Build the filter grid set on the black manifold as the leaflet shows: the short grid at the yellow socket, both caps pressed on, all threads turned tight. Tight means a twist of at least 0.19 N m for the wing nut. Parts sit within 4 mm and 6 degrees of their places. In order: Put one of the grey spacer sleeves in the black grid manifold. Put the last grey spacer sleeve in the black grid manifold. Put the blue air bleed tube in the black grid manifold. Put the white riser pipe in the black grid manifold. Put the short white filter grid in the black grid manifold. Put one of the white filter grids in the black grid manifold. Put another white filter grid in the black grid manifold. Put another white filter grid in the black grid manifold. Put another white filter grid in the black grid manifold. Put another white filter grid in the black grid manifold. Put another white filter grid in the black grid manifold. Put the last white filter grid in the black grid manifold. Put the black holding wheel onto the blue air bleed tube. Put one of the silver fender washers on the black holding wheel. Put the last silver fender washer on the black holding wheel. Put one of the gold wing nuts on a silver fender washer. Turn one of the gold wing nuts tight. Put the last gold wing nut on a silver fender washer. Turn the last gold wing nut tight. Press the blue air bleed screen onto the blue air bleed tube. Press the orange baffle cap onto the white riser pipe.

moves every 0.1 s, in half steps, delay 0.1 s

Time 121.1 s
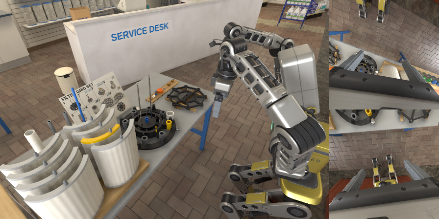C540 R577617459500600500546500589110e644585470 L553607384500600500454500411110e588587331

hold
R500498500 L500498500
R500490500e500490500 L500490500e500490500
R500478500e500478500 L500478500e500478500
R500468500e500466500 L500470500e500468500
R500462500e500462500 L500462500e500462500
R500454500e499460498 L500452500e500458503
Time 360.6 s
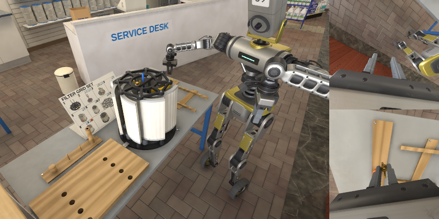C540 R514690600500600501597500475017e585623593 L592625387500600500530500596039e656583357

R472426416499466498500e468480504
R472426416500466500500e461480502
R470424417500466500500e454478499
R473424418499466498500e446478495
R472426416499466498500
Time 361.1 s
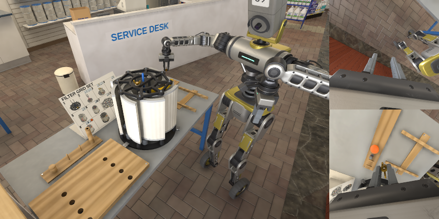C540 R507671579500600501600500504017e576618594 L592625387500600500530500596039e656583357

R472426416498468501500
R472426416498468501500
R473426418500466500500
R472426416500466500500
R472428416499466498500
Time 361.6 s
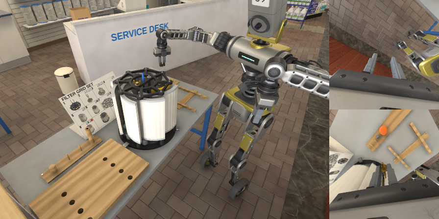C540 R498648554500600500592500539017e559607591 L592625387500600500530500596039e656583357

R472430416499466498500
R471436414500466500500
R473446418500468500500
R479464436498476501500
R484476449498482501500e470468467
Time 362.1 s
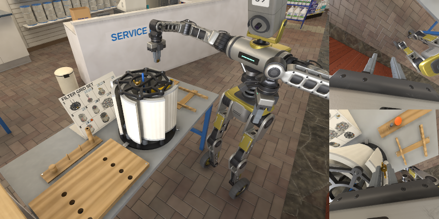C540 R491630530501600501575499566017e540592579 L592625387500600500530500596039e656583357

R482484443498480501500e468464461
R475486426498474501500e463456448
R470492410500470500500e456458431
R467498400500468500500
R470504403500468500500
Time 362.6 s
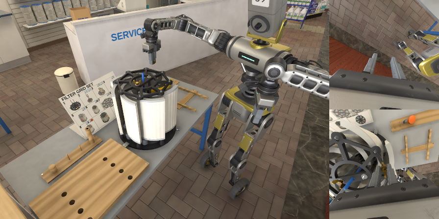C540 R484625511500600500558500582017e530582566 L592625387500600500530500596039e656583357

R472508413498472501500
R480512440498480501500
R489514466500488503500
R494508485
R498502497500498500500
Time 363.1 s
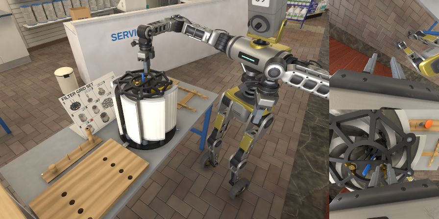C540 R478628491500600500538500593017e522578548 L592625387500600500530500596039e656583357

hold
hold
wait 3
R502502499
R506504498
R509504498
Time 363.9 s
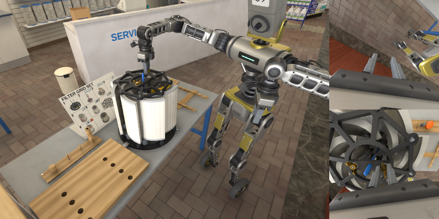C540 R478628490500600500537500593017e521578548 L592625387500600500530500596039e656583357

R509504498499500498500
R508504497
R508506497
R506506498
R503508500
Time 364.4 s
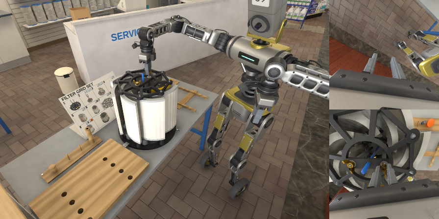C540 R480629490501600500537500593017e522579549 L592625387500600500530500596039e656583357

R500510500
R500512500
R500512500
R500510500
R500508500
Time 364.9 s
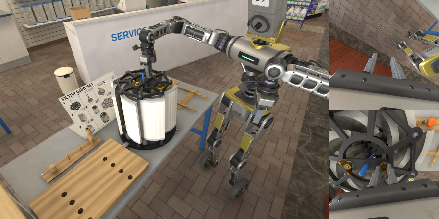C540 R480632490501600500537500593017e521580549 L592625387500600500530500596039e656583357

hold
hold
R500500500
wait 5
R500500500500528500500
R500500500500558500500
R500500500499578498500
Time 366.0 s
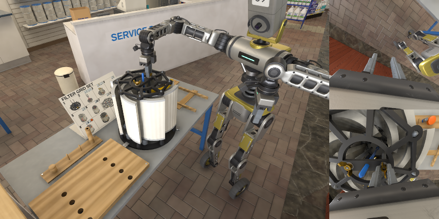C540 R480633489500600500545500589017e521580549 L592625387500600500530500596039e656583357

R500500500499592498500
R500500500500598500500e503492500
R500500500500600500500
R500500500500596500500
R500500500500590500500
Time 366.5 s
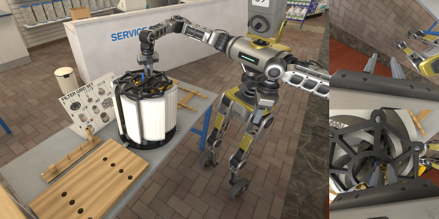C540 R480633489500600499597500524017e522579549 L592625387500600500530500596039e656583357

R501500502500576500500
R501500502500558500513e502490499
R501500502500532500500
R500500500500510500500
hold
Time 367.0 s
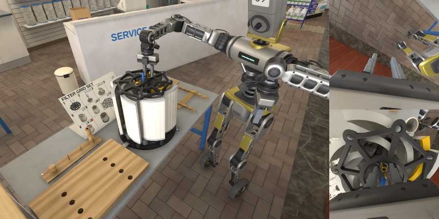C540 R480633490499600499593500464030e522577549 L592625387500600500530500596039e656583357

R500500500500500500515
R504494499
R510488497500500500515
R518488497
R523490500
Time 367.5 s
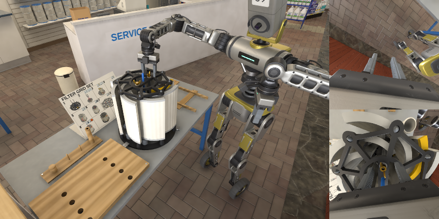C540 R481631489499600499593500463060e522577549 L592625387500600500530500596039e656583357

R526494511
R529498518
R536500511
R538500494
R532500476
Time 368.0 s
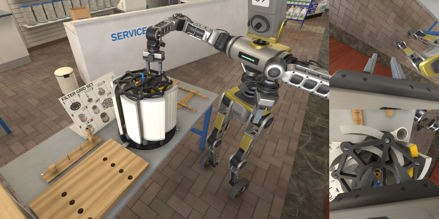C540 R489630492499600499593501463061e525577555 L592625387500600500530500596039e656583357

R524500465
R506500458
R487500460
R472500469
R462500483
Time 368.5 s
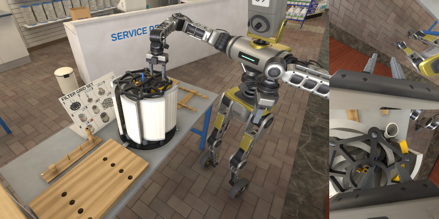C540 R492630483500600499593500463060e523576549 L592625387500600500530500596039e656583357

R461500504
R463500520
R472502533
R488502541e509502528
R507502542e514498535
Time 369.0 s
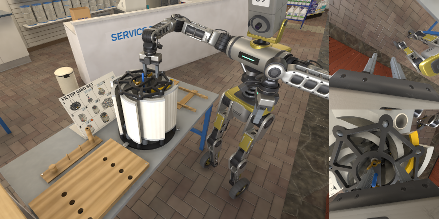C540 R484630485500600499593500463059e522577547 L592625387500600500530500596039e656583357

R522500536
R536500521
R541500502
R538500484
R531500472
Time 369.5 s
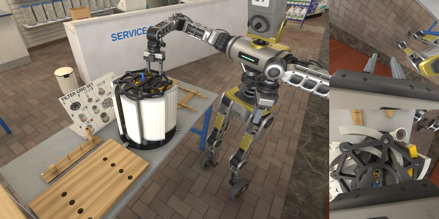C540 R490630491499600499593501463061e525577555 L592625387500600500530500596039e656583357

R516500461
R498500457
R478500464
R466500475
R460500493
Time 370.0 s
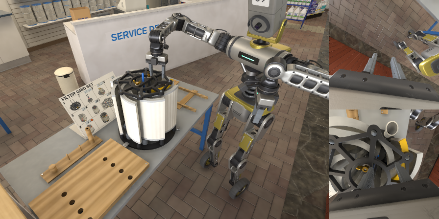C540 R492630483500600499593500462060e522576548 L592625387500600500530500596039e656583357

R460502510
R468502527
R479502538
R497500542
R516500541
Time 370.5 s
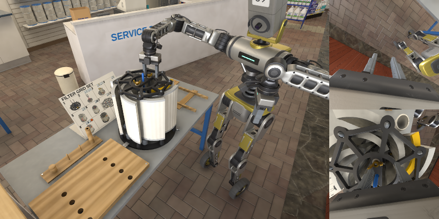C540 R483631485500600499593500463059e522577548 L592625387500600500530500596039e656583357

R532500529
R540500513
R540500493e506492508
R533500478
R524500465
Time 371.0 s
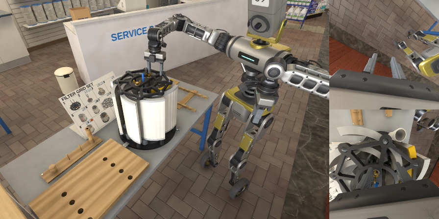C540 R491631491499600499593501463061e525578555 L592625387500600500530500596039e656583357

R508500457
R490500460
R473500468
R462500483
R458500501
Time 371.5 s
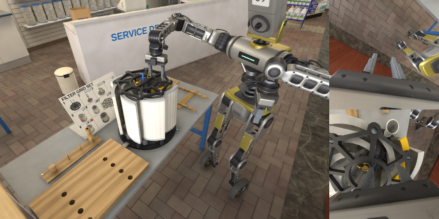C540 R491631482500600499593500463060e522576547 L592625387500600500530500596039e656583357

R464502519
R471502532
R488502541
R507500542
R524500535
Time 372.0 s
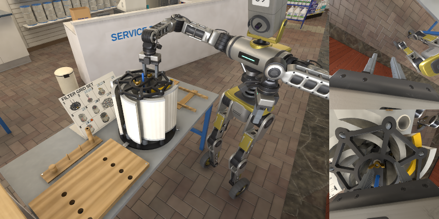C540 R483631486500600499593500463060e522577549 L592625387500600500530500596039e656583357

R534500522
R540500503
R539500486e504490502
R530500470
R517500460
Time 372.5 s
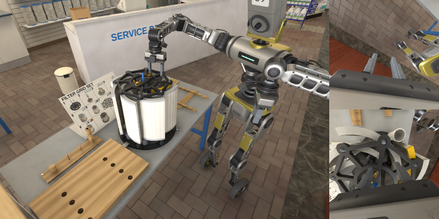C540 R491631490499600499593501463061e525577555 L592625387500600500530500596039e656583357

R499500458
R482500463
R471500474
R466500488
R470500500
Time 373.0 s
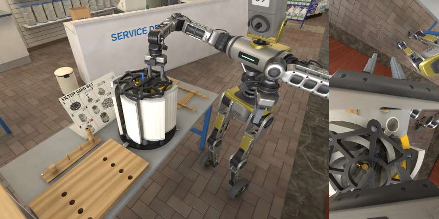C540 R490631481500600499593500463060e522576547 L592625387500600500530500596039e656583357

R475500506
hold
R492502503
hold
hold
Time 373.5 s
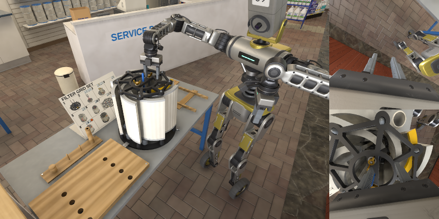C540 R485631482500600499593500463059e521576545 L592625387500600500530500596039e656583357

R493502508
R490502513
R489502516
R490500517
R493500518
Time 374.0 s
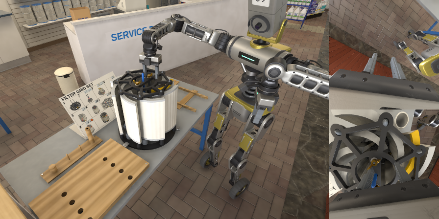C540 R484631483500600499593500463059e521576546 L592625387500600500530500596039e656583357

R493500518
R494502522
R494502525
R496502528
R496502531
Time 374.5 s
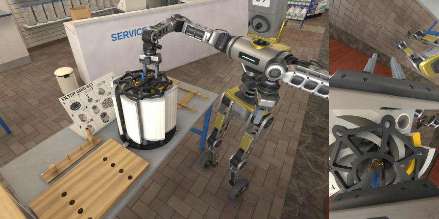C540 R484631484500600497594499465058e522577548 L592625387500600500530500596039e657583357

hold
hold
R496502531
R494502529
hold
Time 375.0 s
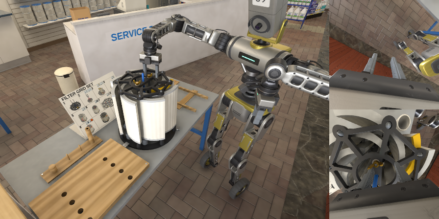C540 R484631485500600496594499466058e522578549 L592625386500600500530500596039e657583357

hold
R498502514
R503498500
R502478499
R502456506
R505454526503504500500e512482516
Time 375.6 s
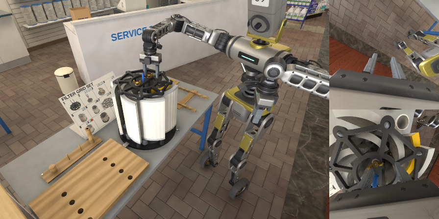C540 R484630484500600498593499464060e522577547 L592625387500600500530500595039e656583358

R509466548503504500500e518488534 L503500500
R512490576503504500500
R514504599502504499496
R515512614502506499500 L498498501
R515518614502506499500
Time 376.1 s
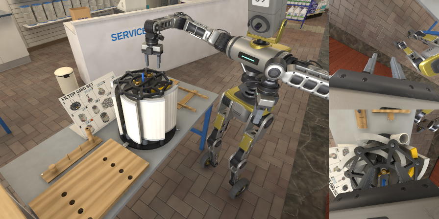C540 R487623501500600499592500461056e528577560 L592625387500600500530500596039e657583357

R513526600502504499500
R508530584502504499500
R504528562502504499500
R500528547503504500496
R500544553501506502500
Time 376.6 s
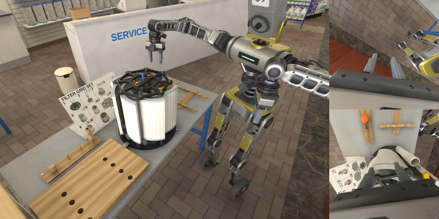C540 R490629525500600499590500457056e538590577 L592625387500600500530500596039e656583357

R498562567500508500500
R495576576500508500500
R492582576500508500496
R493584570500508500500
R494582565500508500500
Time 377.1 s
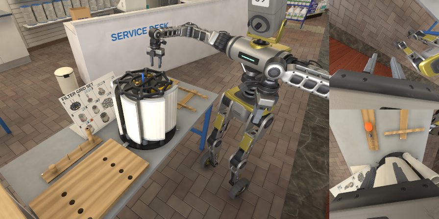C540 R489647544500600499587500451048e548600585 L592625387500600500530500596039e656583357

R496566551500506500500
R496550538501504502500
R497550532501504502500
R498562534500504500497
R496580541500506500500
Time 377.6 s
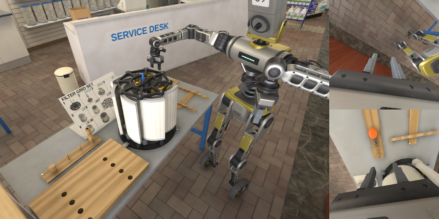C540 R487664557500600500584500446048e552603588 L592625387500600500530500596039e656583357

R496596545500506500500e484486495
R496604545500504500500e472484483
R497602542501504502496
R496590538501504502500
R498578531500504500500e464508472
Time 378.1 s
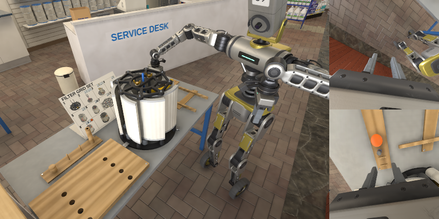C540 R487689569501600500582499442041e547600585 L592625387500600500530500596039e656583357

R498562521e473518478 Le497504500
R498548514500502503500
R500544507
R501542502
R500526500
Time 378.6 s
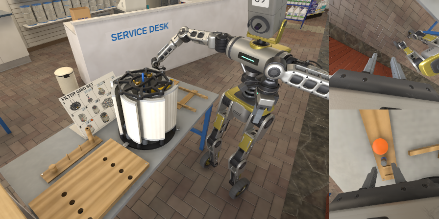C540 R486709575499600500580500440041e538604578 L592625387500600500530500596039e656584358

R500508500
hold
hold
hold
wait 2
R497524500500500500497
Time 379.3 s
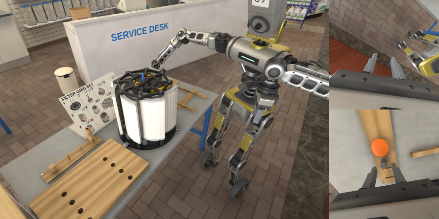C540 R486712575499600500580500440041e537605576 L592625387500600500530500596039e656584357

R494548499
R496554498500500497500
R499546498
R500528497
R500512500
